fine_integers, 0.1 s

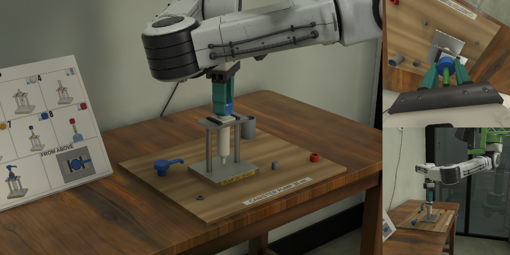R 743 46 179, 0 0 -100, -57 82 0, 40. Base. Camera -343 849 663, 78 -51 -37, -55 -83 -1
74317,4611,17912,-9440,29959,32,3953,0,0,0

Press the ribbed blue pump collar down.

74327,4620,17599,-2068,31341,29,2947,14,20,0
